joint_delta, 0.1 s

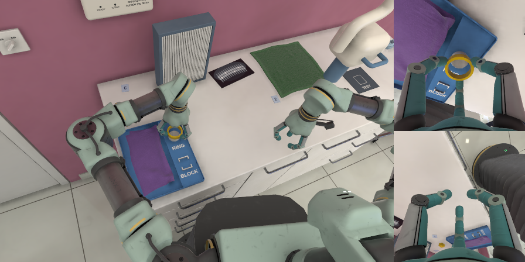R joints 96 47 -88 120 -121 115 79, 422 -203 124, 0 0 -100, -73 68 0, 35, tips 0 -25 146, 22 13 147, -22 13 147. L joints 85 36 -86 98 -133 115 10, 512 183 57, -1 4 -100, 97 -24 -2, 52, tips 0 33 146, 29 -17 146, -30 -17 146. Torso joints 367. Base. Camera 39 228 854, 50 -14 -85, -10 -99 10

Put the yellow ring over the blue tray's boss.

R500500500500500500500501t500500500i500500500m500500500 L500500499496501499497485t500489497i486508495m514508495 B500500500
